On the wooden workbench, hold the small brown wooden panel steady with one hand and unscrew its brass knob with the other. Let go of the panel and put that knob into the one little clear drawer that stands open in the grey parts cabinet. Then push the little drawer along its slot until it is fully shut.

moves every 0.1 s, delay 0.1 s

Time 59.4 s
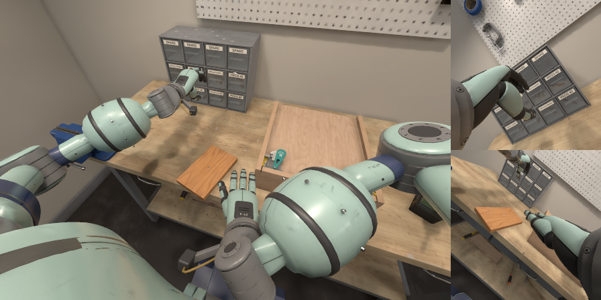C548 R508607296502598521512479597030t556604574i527644596m504653602r483645597e575553292 L477585405524570567478571433050t515485624i524421625m506420625r490460566e395578303

hold
hold
hold
hold
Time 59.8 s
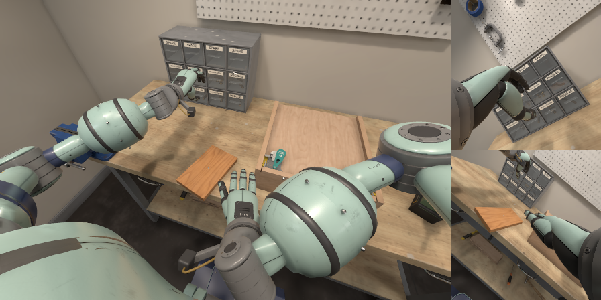C548 R508607296502598521512479597030t556604574i527644596m504653602r483645597e575553292 L477584403524570567478571433050t515485624i524421625m506420625r490460566e394578302

hold
hold
hold
hold
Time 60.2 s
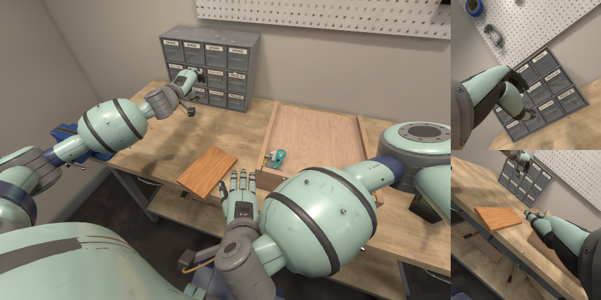C548 R508607296502598521512479597030t556604574i527644596m504653602r483645597e575553292 L477584403524570567478571433050t515485624i524421625m506420625r490460566e394578302

hold
hold
hold
hold
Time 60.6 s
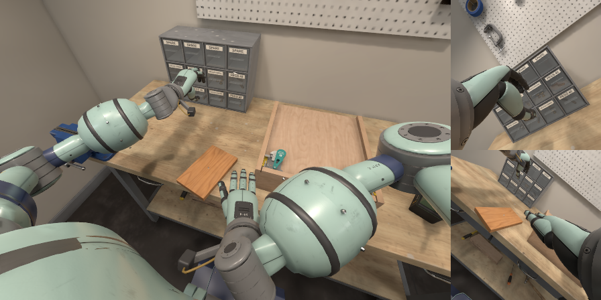C548 R508607296502598521512479597030t556604574i527644596m504653602r483645597e575553292 L477584403524570567478571433050t515485624i524421625m506420625r490460566e394578302

done
